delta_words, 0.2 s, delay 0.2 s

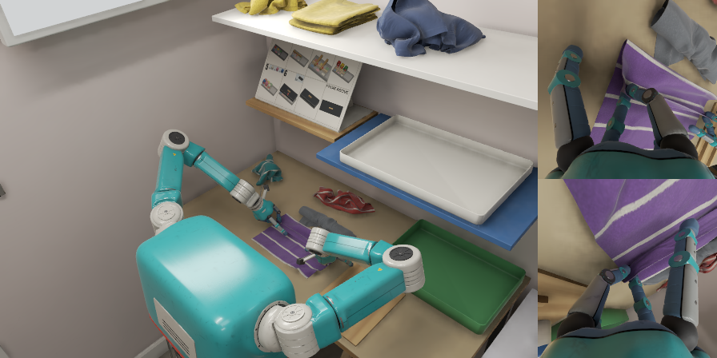R 113 1126 1057, 19 85 49, 41 -53 74, 0, tips 0 -4 124, 83 0 119, 0 8 128, -76 0 122. L -64 1124 1252, 50 85 16, 77 -53 36, 0, tips 0 8 126, 75 0 122, 0 -2 126, -75 0 122. Base. Camera 1153, -5 59 80, 100 8 0

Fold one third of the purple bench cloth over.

R right 4 up 1 cw 1t500521486i502500498m500464476r500500500 L left 1 down 1 away 2 tipnear 1 ccw 2t500476484i500500500m500532478r500500500 B500500500
